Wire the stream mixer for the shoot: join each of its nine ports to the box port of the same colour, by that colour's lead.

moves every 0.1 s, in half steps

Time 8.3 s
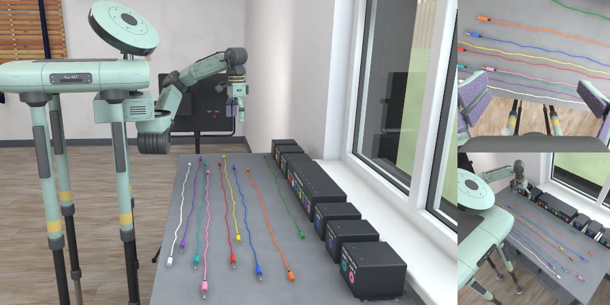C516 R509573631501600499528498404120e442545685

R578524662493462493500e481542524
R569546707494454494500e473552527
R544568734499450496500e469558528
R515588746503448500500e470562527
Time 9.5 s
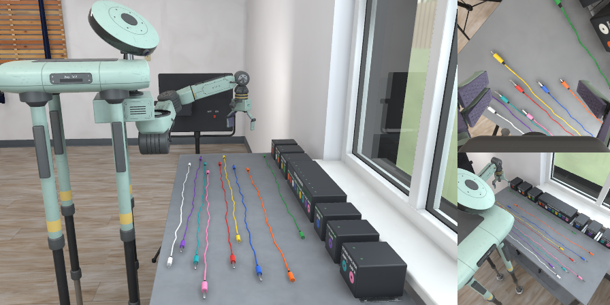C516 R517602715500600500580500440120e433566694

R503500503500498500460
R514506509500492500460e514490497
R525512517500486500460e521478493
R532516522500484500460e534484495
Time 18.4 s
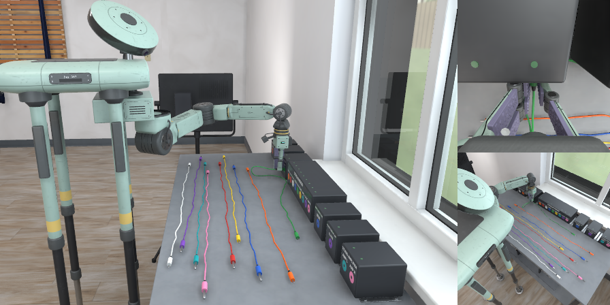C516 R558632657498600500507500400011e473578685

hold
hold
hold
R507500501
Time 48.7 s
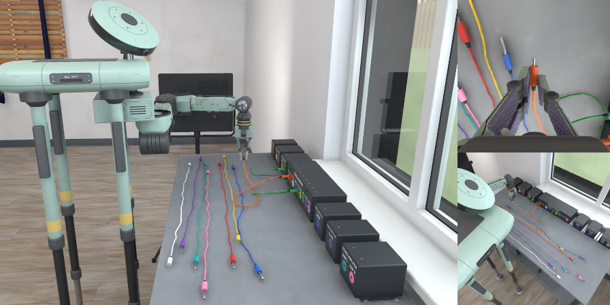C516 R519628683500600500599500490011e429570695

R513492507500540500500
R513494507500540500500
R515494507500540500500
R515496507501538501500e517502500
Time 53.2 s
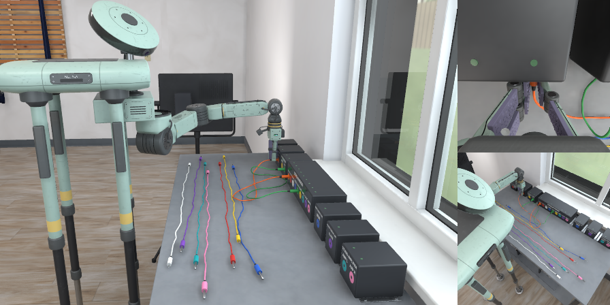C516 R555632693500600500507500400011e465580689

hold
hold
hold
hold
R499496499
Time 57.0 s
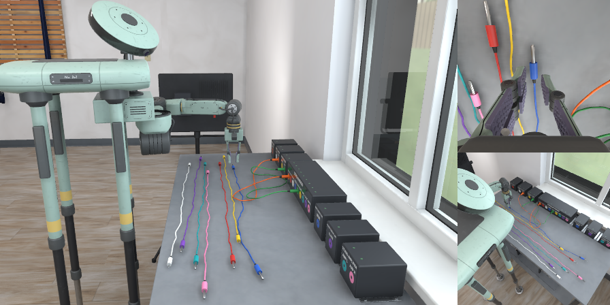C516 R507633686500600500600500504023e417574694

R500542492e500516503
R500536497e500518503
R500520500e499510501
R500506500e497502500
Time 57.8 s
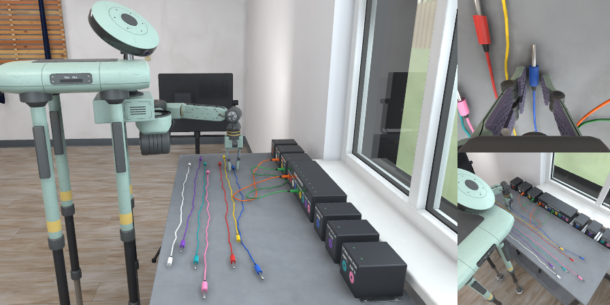C516 R507641685500600500600500507021e417576695

R500500500
hold
hold
hold
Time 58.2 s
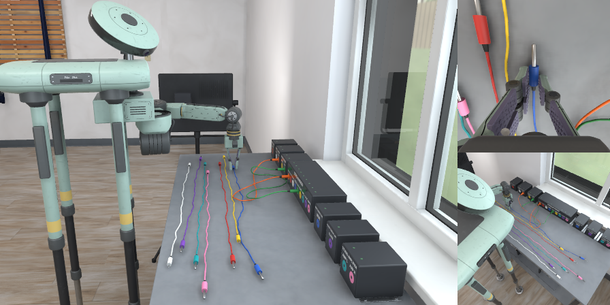C516 R507641685500600500600500507013e417576695

hold
hold
R500496500
R500476500
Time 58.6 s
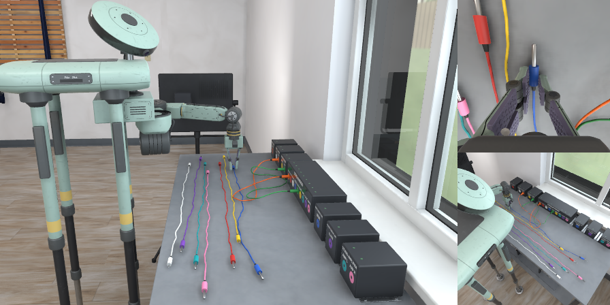C516 R507640685500600500600500507013e417576695

R501454496
R509438480500506500500
R516436465500516500500e520466497
R525450448500526500500e533470499
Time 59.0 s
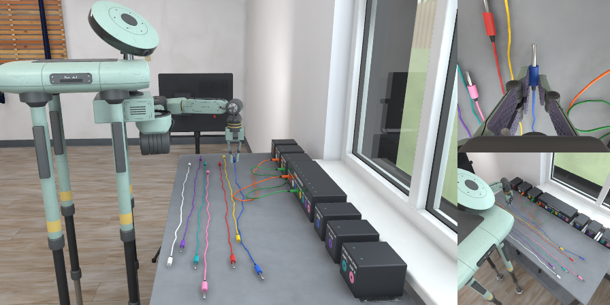C516 R508629681500600500600500502012e419571694

R529468435500534500500e542480500
R532480427500538500500
R533484425500538500500
R535484424500540500500
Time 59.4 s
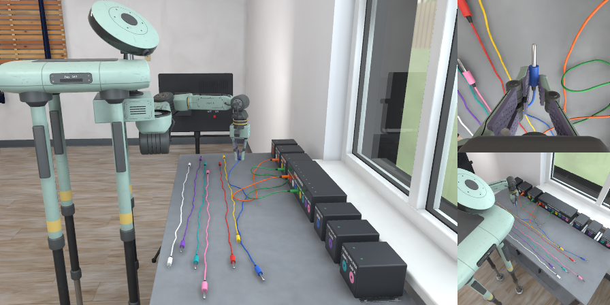C516 R515624667500600500597500477012e429568694

R535486424500540500500e561490496
R533486423499538501500
R532488424497538500500
R533490425499538499500
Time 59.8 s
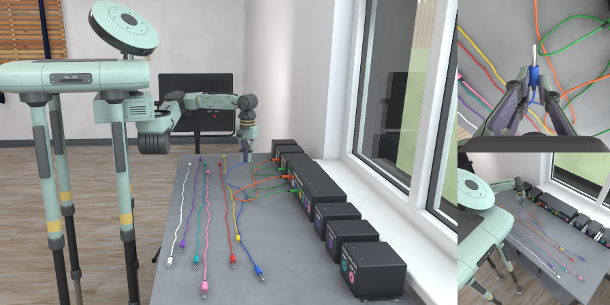C516 R522621651499600500587501451012e442567693

R532494424499538499500e568498487
R528498428500538500500e564494485
R525500431500538500500e562500484
R523502435500538500500e557502484
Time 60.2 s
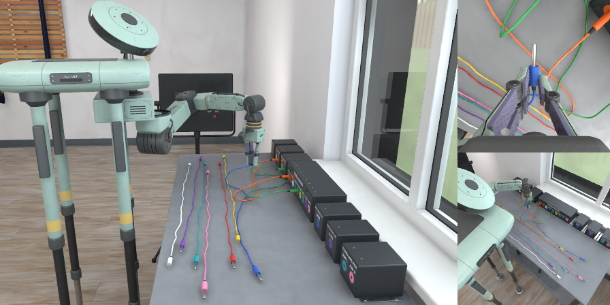C516 R528620636499600501570501429012e456566690

R523504438499538499500
R520504438499538499500
R519506439500538500500
R519508437500538500500
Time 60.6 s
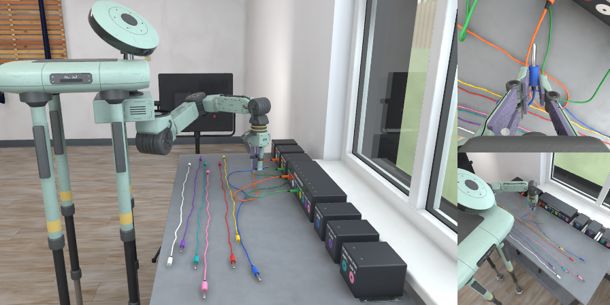C516 R532621623500600500548500412012e468568686

R520512438500538500500e555506474
R520512435499538499500e554502469
R520510438499538499500
R520514444500538500500
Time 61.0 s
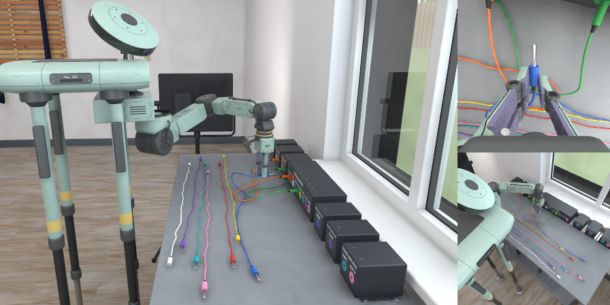C516 R536623610500600500522500403012e479569680

R524518454500534500500
R536534468500522500500
R544544485
R545538498
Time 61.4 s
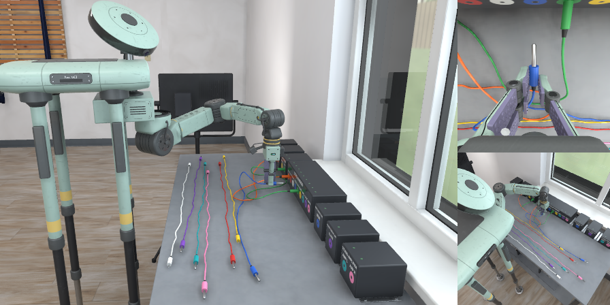C516 R543630603499600500506501400012e488573674

R540522500
R523508500
hold
R501498501
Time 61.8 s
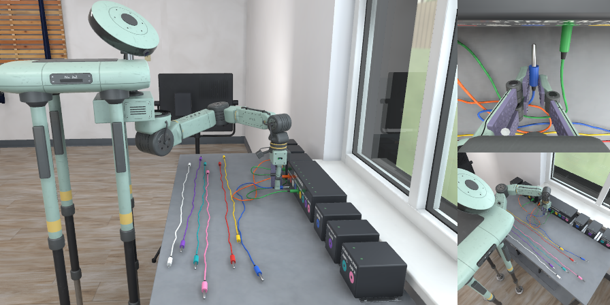C516 R548633603500600500506500400012e491575672

hold
hold
hold
R513500502e503496497
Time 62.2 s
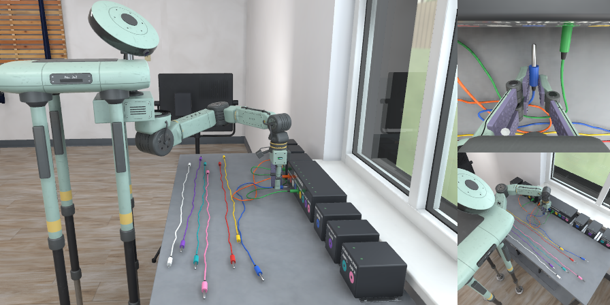C516 R548632603500600500506500400012e491575673

R525500503e509494492
R530498502
R525498500
R524500502
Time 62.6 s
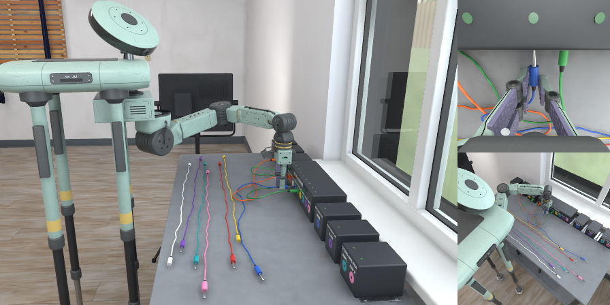C516 R554632604499600500506500400012e493575670

R525500503
R531500503
R533500502
R531500503
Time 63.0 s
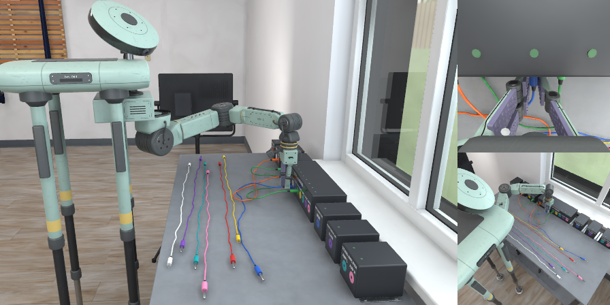C516 R559632604498600500506500400012e496575668

R534500503
R525500503
hold
hold
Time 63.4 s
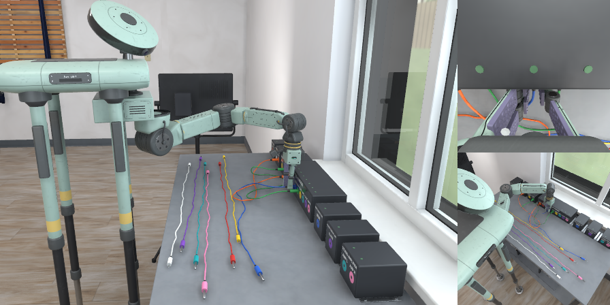C516 R561632604497600500506501400012e497576666

R507498501499498493500
R499498501e490494510
R497498500e493494507
Re497496503
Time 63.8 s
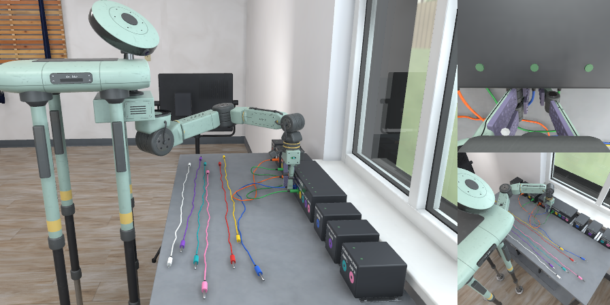C516 R561633604499600500507500400012e496576667

hold
hold
R499498501500500500510
hold
hold
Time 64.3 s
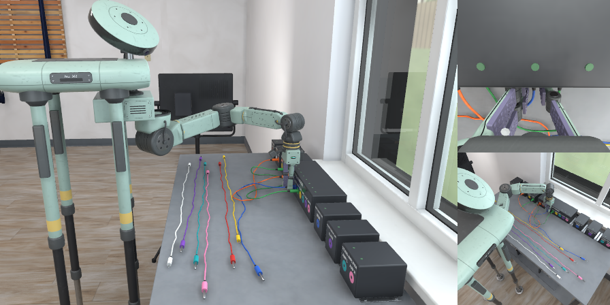C516 R561632604499600500507500400018e496575667

R499500499
R499496499
R493478499
R482458498501502499500
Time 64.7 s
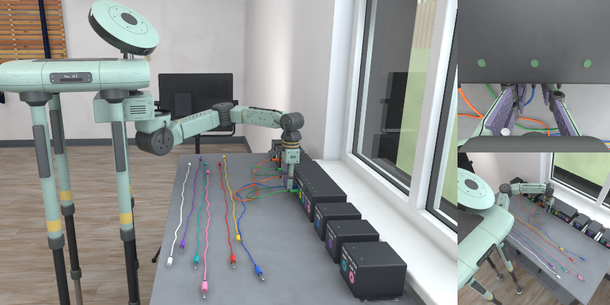C516 R560631604499600500507500400023e496575668

R456450492501512499500e479468513
R434456481500524500500
R438472448499532501500
R457490416499536501500
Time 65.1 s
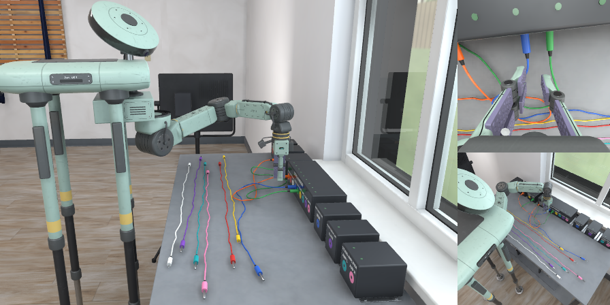C516 R549622599501600500493500400023e493570669

R471502396501536501500e547494448
R476504395501534501500e550494440
R476502392500536500500e550496434
R477502391499536501500e550502428
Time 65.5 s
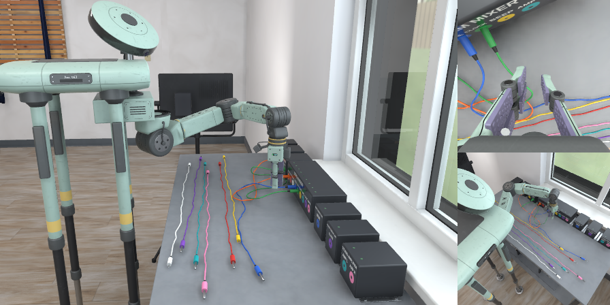C516 R544622581500600501471501404023e502569658

R477500391499536501500e547500426
R477502391500536500500e546502418
R476502392499536499500e540502418
R476502392499534499500e535502418
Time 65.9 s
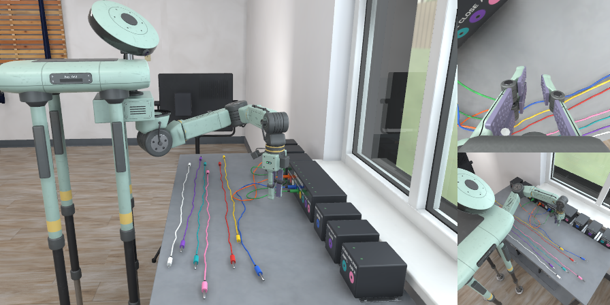C516 R540622558500600501447501415023e512569641

R477502391497534500500e532502410
R478502392500536500500e528504406
R477502391500536500500e524504401
R476502392500536500500e517502403
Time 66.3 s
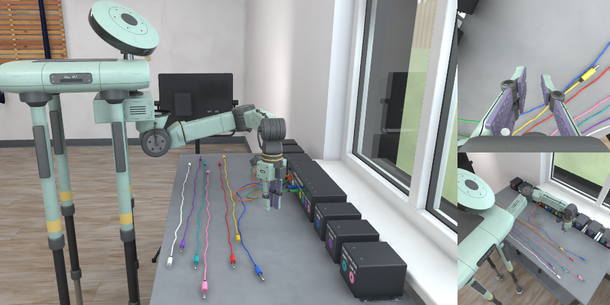C516 R534623533500600501425500433023e518570621

R476502392497536500500e511504403
R477502394497534500500e505506402
R477502391499534499500e500506397
R477502391499536499500e493504395
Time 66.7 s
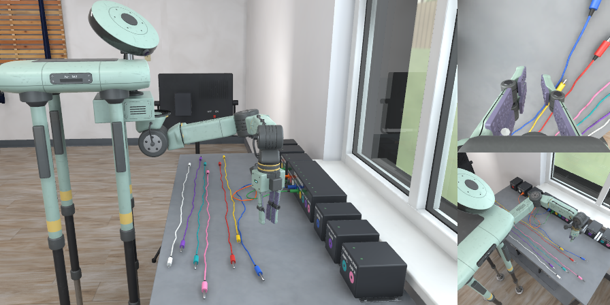C516 R529623511500600500411500454023e519571600

R477504394499536499500
R477504394499536499500
R477510397500534500500
R480516399499534499500e468510402
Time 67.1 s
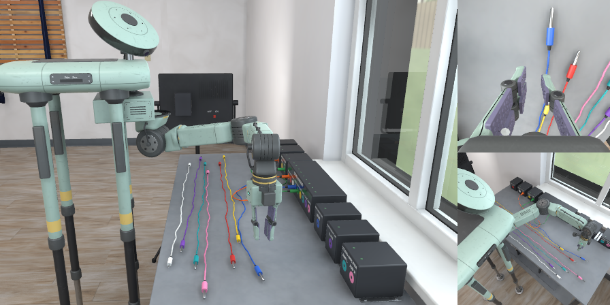C516 R525624489499600501402500478023e515573578

R485520419499528499500
R488518442499520499500
R495512472
hold
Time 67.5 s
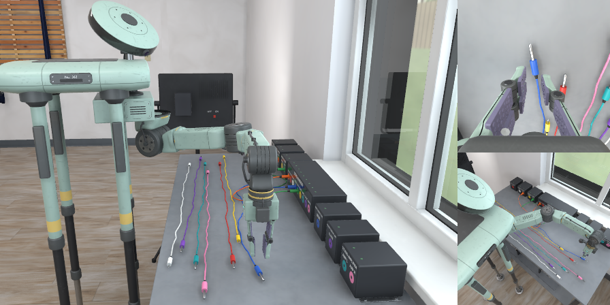C516 R522628476500600501400500494023e510575565

R503500500499500499500
hold
hold
R500512503499490501500
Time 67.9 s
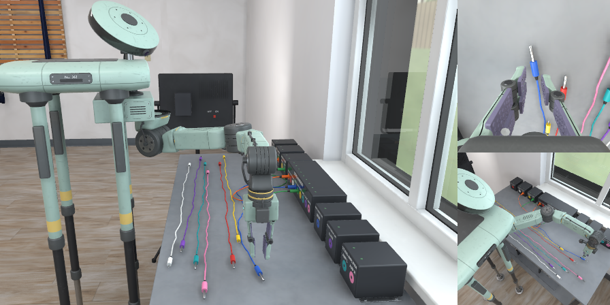C516 R522628476500600500400500494023e510575565

R499524507499482501500
R497536508500476500500
R496542507500474500500
R499546504500482500500e506516509
